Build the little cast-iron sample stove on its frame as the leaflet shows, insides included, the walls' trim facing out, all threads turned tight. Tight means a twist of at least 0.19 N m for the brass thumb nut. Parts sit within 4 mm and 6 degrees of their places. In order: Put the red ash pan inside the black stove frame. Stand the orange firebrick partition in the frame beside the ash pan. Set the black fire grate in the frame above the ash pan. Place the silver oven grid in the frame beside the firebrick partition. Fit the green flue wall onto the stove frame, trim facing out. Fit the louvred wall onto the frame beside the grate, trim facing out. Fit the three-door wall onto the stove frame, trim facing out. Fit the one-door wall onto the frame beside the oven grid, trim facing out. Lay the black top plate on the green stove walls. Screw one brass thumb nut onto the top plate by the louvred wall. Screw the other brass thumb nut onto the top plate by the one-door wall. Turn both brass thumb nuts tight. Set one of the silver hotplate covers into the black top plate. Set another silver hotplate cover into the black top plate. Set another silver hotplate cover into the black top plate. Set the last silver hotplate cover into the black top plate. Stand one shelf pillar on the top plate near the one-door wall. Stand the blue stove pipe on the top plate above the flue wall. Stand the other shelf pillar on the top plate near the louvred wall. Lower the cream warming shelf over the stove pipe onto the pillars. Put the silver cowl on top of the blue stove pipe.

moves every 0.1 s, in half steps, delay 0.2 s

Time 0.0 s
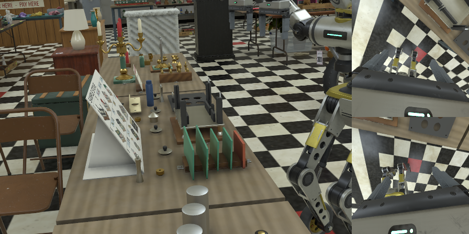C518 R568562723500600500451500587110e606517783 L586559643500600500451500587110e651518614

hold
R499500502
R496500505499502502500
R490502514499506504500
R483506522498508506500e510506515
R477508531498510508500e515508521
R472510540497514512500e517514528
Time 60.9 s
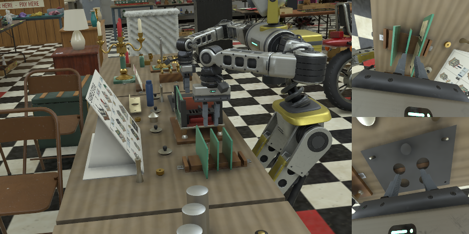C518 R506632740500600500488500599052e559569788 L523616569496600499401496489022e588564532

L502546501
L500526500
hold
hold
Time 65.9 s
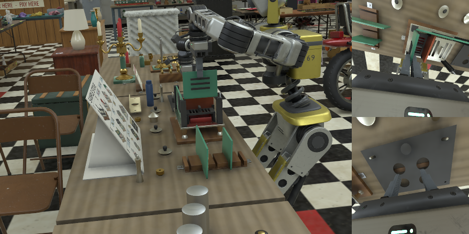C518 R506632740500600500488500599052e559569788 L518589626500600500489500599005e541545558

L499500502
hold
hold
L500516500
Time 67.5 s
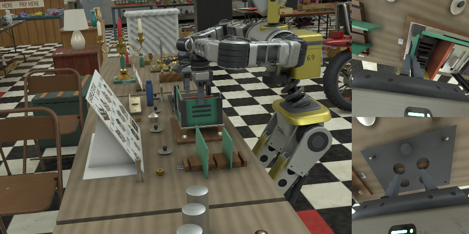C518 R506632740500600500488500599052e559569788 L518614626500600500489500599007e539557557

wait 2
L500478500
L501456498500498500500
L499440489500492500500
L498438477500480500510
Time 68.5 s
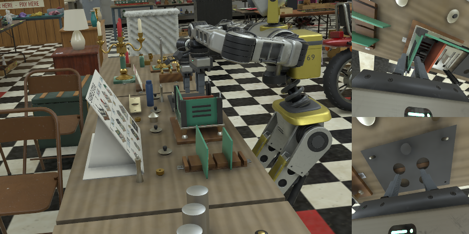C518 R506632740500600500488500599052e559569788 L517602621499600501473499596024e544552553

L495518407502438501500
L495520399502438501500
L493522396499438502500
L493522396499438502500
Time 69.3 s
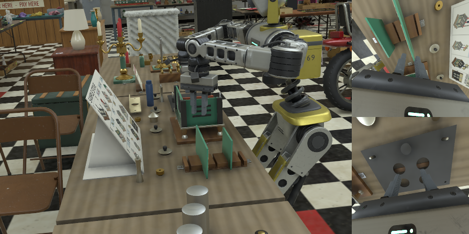C518 R506632740500600500488500599052e559569788 L514610580496600502407496536024e573561535

L491514429499456502500
L493510450499470502500
L494504476499484502500
L498502491
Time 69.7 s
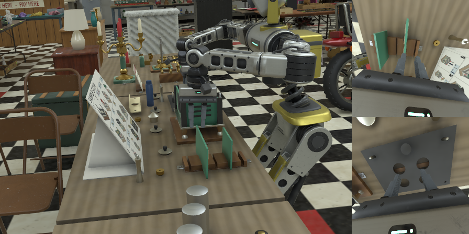C518 R506632740500600500488500599052e559569788 L512613562495600500400495499024e581563533

hold
hold
hold
hold
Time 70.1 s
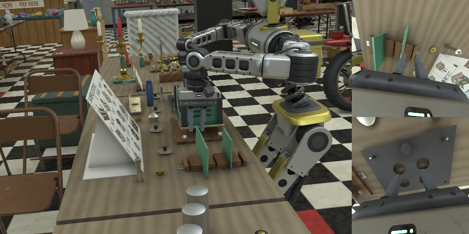C518 R506632740500600500488500599052e559569788 L511614557494600500401494488024e582564533

hold
L507512519
L513526537499500498500
L519538545
L517544544501500498500e493502502
L512550530e493500502
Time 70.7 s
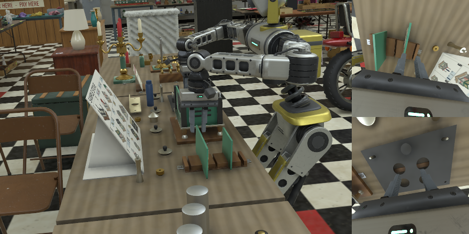C518 R506632740500600500488500599052e559569788 L512617561494600499401494489024e581564533

L505550514
L503548505
L502542501
L500524500
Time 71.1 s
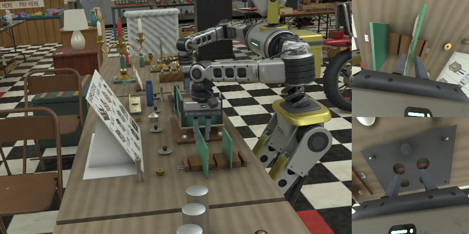C518 R506632740500600500488500599052e559569788 L515627568495600499401495489024e580565533

L500508500
hold
L500500500500500500476
hold
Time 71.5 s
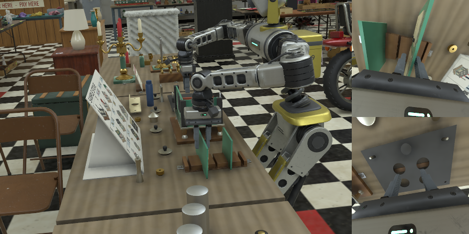C518 R506632740500600500488500599052e559569788 L515633568495600499401495489024e579566533

hold
hold
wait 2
L500474500
L499446502
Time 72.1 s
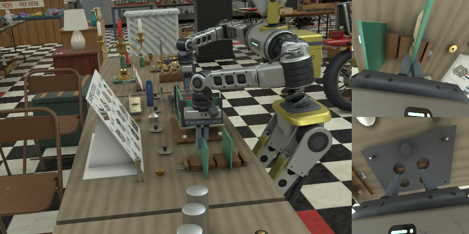C518 R506632740500600500488500599052e559569788 L515633568495600499401495489008e580566533

L489418511
L475404524500500500500
L448408546
L427418563498500499500
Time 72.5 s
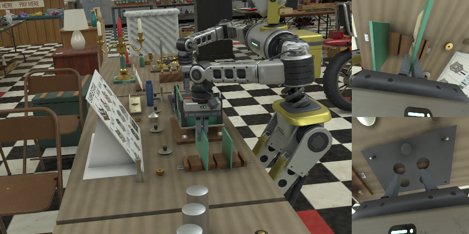C518 R506632740500600500488500599052e559569788 L515624569496600499401496489008e579565533

L415424574e396458546
L420424578500500500500e404456554
L444424588510500501500e426464550
L472428600518500501500e450472540
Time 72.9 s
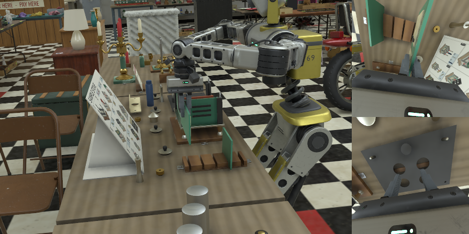C518 R506632740500600500488500599052e559569788 L503609579497600499401497489008e561558540

L511438609518500501500e469476529
L544450612514500502500e482476522
L563462609506502500500e481474524
L571466605498502499500e473466536
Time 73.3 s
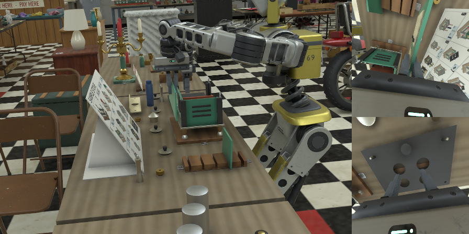C518 R506632740500600500488500599052e559569788 L493595599498600507401499488008e549551550

L573472603492500498500e466460549
L575472604492500498500e466454557
L573470603492500498500e464452569
L574472601492500498500e466452580
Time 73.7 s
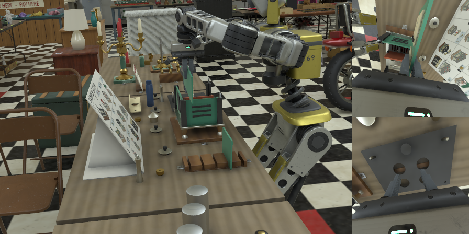C518 R506632740500600500488500599052e559569788 L507588622498600509401499489008e543544557

L570474598494500498500e470452585
L562480590494500498500e477458583
L543506562e483478562
L523532536498500499500e484500535
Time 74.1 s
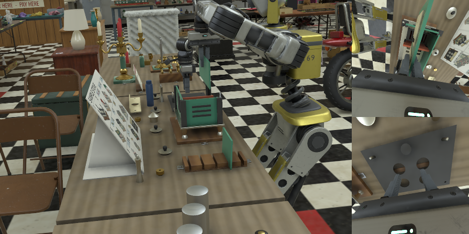C518 R506632740500600500488500599052e559569788 L525583646500600502401500488008e536534574

L507544512e486514515
L501540502e491516504
L500522500e496510499
L500504500e500502500
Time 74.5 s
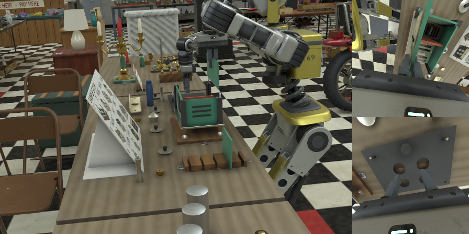C518 R506632740500600500488500599052e559569788 L531588656500600500401500488008e532533584

Le500498500
hold
hold
hold
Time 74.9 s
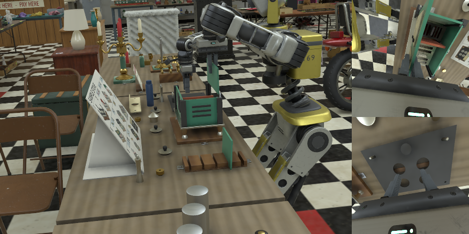C518 R506632740500600500488500599052e559569788 L531592656501600500401501488008e531534584

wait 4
L502494499
hold
hold
hold
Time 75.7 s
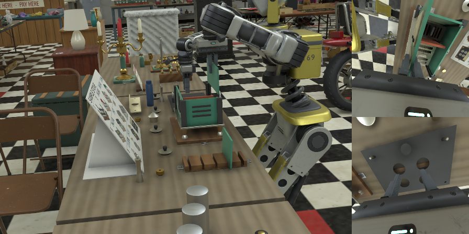C518 R506632740500600500488500599052e559569788 L532592655501600500401501488008e531534583

L500502500
L500510500499502502500
L500512500
L501510502
L502508501
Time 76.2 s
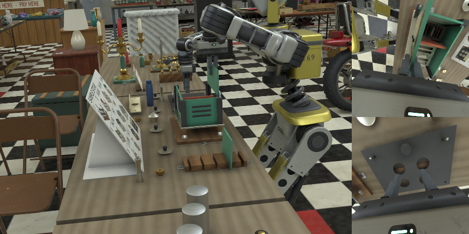C518 R506632740500600500488500599052e559569788 L531594655500600500401500489008e531535583

hold
hold
L500492500
L500496500
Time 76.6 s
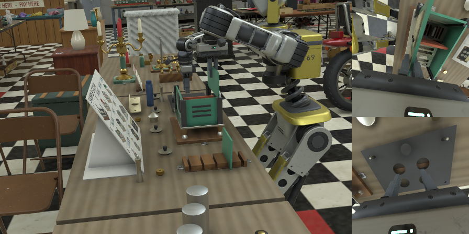C518 R506632740500600500488500599052e559569788 L532596656500600500401500489008e530536584

L500512500
L500532500
L500548500
L500556500
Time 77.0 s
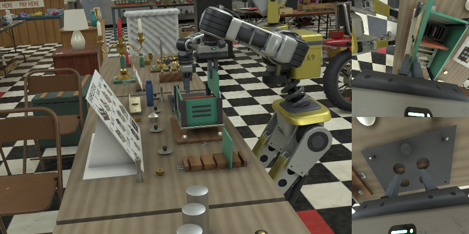C518 R506632740500600500488500599052e559569788 L532599656500600500401500489008e530537584

L500556500
L500554500e490524506
L500546500e492520506
L500536500e494514507
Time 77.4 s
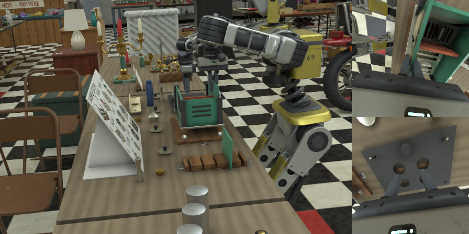C518 R506632740500600500488500599052e559569788 L532612656500600500401500489008e527543585

L500518500e496506505
L500508500500500500510e499500502
L500502500498500499509
L500500500
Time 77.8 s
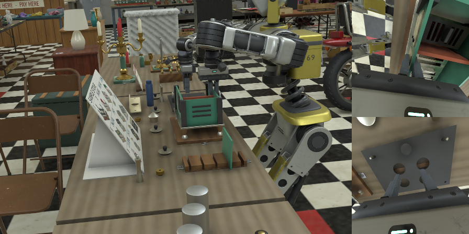C518 R506632740500600500488500599052e559569788 L532619656500600500401500489010e526547586

hold
hold
hold
L501478498
L501454498
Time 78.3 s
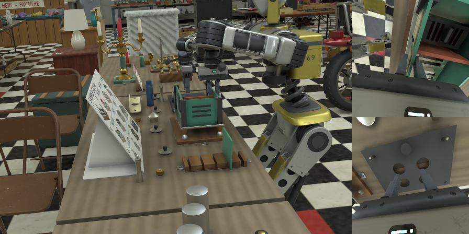C518 R506632740500600500488500599052e559569788 L531619656500600500401500489017e526546586

L500434500
L502426494500500500507
L506438464
L513458431
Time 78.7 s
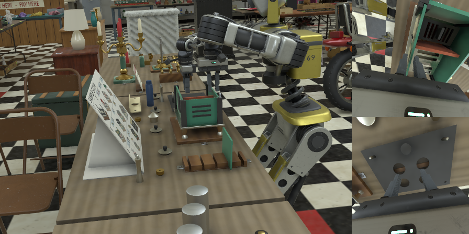C518 R506632740500600500488500599052e559569788 L531608655500600500401500489017e527542585

L516478405499500502500
L516490390
L514498383e579522387
L508502382500500500500e592530391
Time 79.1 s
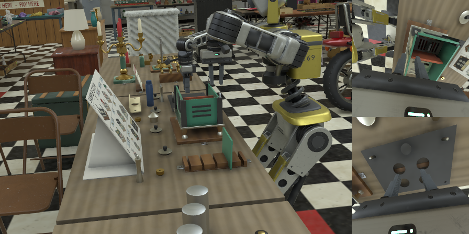C518 R506632740500600500488500599052e559569788 L534600639499600500401499489024e535539571

L499506384499500502500e600536401
L491510383
L487514382
L485520382498500501500
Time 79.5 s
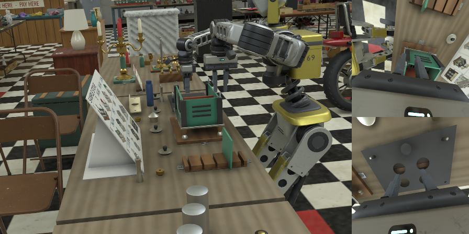C518 R506632740500600500488500599052e559569788 L535601614497600500401497489024e554546547

L486530384
L490536387499500502500
L493540396
L496540408498500501500
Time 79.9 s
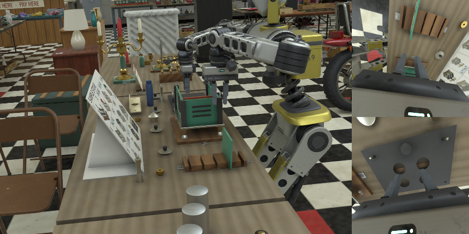C518 R506632740500600500488500599052e559569788 L532606590497600500401497489024e576557535

L496532431
L497522451
L499512475
L498504491499498502500
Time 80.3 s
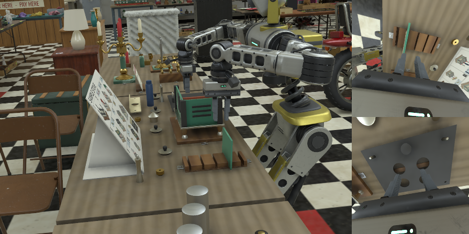C518 R506632740500600500488500599052e559569788 L531612574496600500401496489024e592564532

hold
L500500500
hold
L500500500
hold
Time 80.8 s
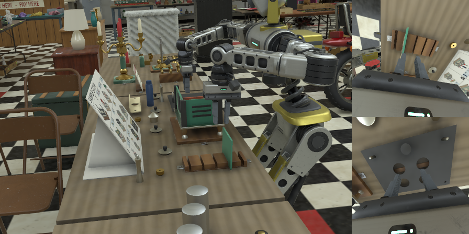C518 R506632740500600500488500599052e559569788 L531614570495600499401495488024e594565532

hold
L510516501
L520532501501502498500
L525544501
L521550500
L515552500
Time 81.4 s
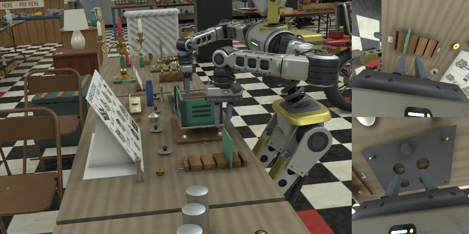C518 R506632740500600500488500599052e559569788 L533617570495600500401495489024e596566532

L506548500
L502542501
L500536500
L500522500
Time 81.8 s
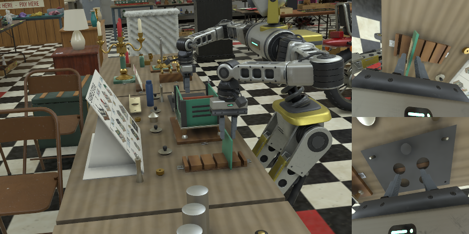C518 R506632740500600500488500599052e559569788 L536628570496600500401496489024e599568532

hold
hold
L500498500500500500476
hold
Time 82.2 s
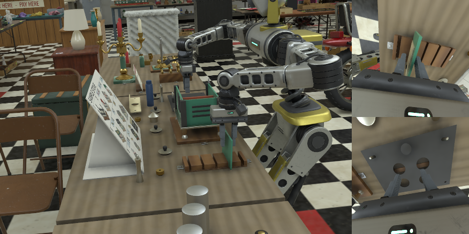C518 R506632740500600500488500599052e559569788 L536633570496600500401496489024e598568532

hold
hold
hold
hold
L500474500
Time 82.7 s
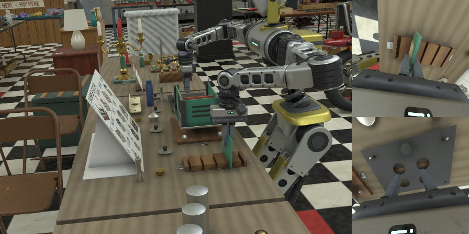C518 R506632740500600500488500599052e559569788 L536633570496600500401496489008e598568532

L498448501
L489426511498498499500
L474418526498494501500
L449424548498486499500e414468505
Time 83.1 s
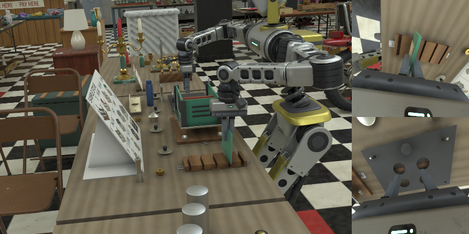C518 R506632740500600500488500599052e559569788 L536626570496600500401496489008e599568532

L429438570496480499500e376454513
L417444581494478498500e361446530
L417446583496478499500e369448545
L417444583498478499500e380450558
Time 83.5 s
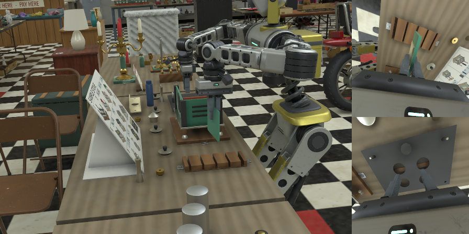C518 R506632740500600500488500599052e559569788 L524612582497600497403497478008e581561533

L417444583498476499500e392452568
L417446583499472502500e402458577
L416450585501468502500e416464578
L416454587507458504500e426470581
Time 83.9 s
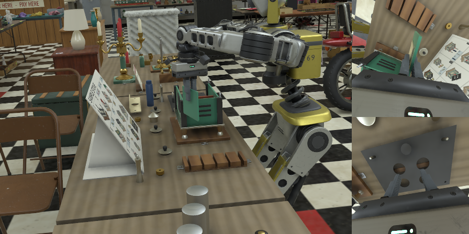C518 R506632740500600500488500599052e559569788 L506600600500600494408497461008e554550545

L419458592511450507500e438474580
L445462601511444507500e449474581
L479466614509442507500e460474578
L515470618503444503500e474468572
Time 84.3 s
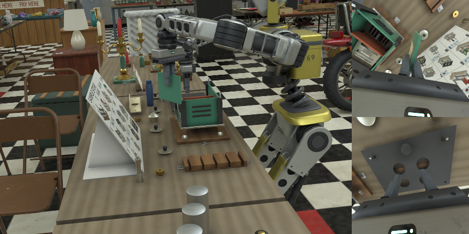C518 R506632740500600500488500599052e559569788 L489591620498600499426498433008e538544563

L541476615500448500500e480466573
L552478614501452498500e486466575
L555480615501452498500e488468580
L556478613501452498500e493468587
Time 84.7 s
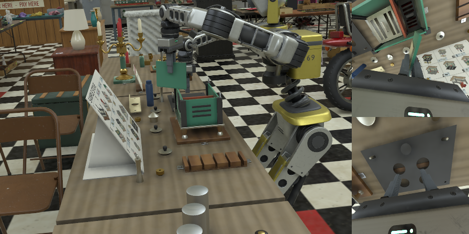C518 R506632740500600500488500599052e559569788 L492587642497600500455499411008e531537580

L554478612501452498500e500470591
L551482608501454498500e504476590
L546488596501460498500e508482583
L531512567502472499500e503494557
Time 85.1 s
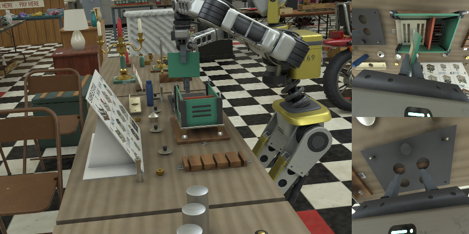C518 R506632740500600500488500599052e559569788 L505582669499600499493499400008e530531599

L517536536502484499500
L505546512
L499542502500498500500
L501526498
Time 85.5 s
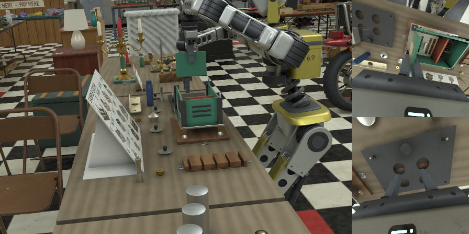C518 R506632740500600500488500599052e559569788 L512587682500600500511500401008e530529612

L501508498
hold
hold
hold
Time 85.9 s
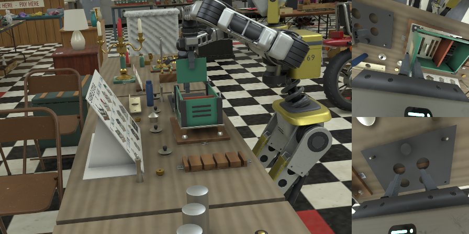C518 R506632740500600500488500599052e559569788 L511592682500600500511500401008e529532612

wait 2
R499518502 L500504500
R499536504 L501512498
R499546502 L501516498
R500546500 L498512499
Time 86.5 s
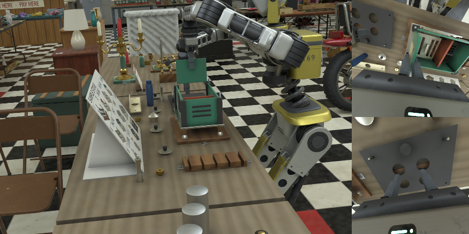C518 R506635740500600500488500599052e559569788 L511593682500600500511500401008e529532612

R500542500 L500506500
R499534502
R500520500
hold
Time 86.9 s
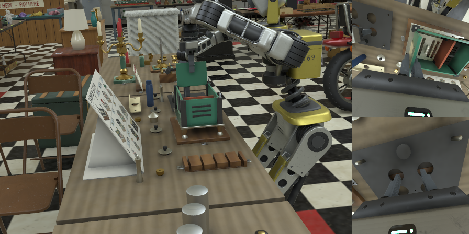C518 R506644740500600500488500599052e558571787 L511596682501600500511500401008e528534612

R500500500
R500498500500500500460
R500498500500500500460
R500500500500500500460
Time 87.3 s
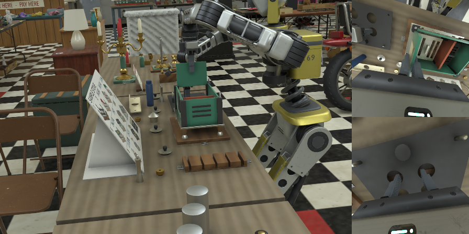C518 R506646740500600500488500599052e557572787 L511596682501600500511500401008e528534612

R500500500500500500490
R500500500500500500490
R500500500500500500490
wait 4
L498516499
L498538499
L498554499
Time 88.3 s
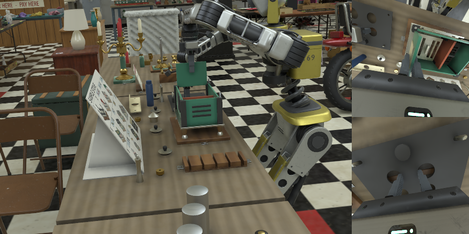C518 R506646741500600500488500599038e557572787 L511596682501600500511500401008e528534612

L498558499
L499562498
L499560498
L498552499
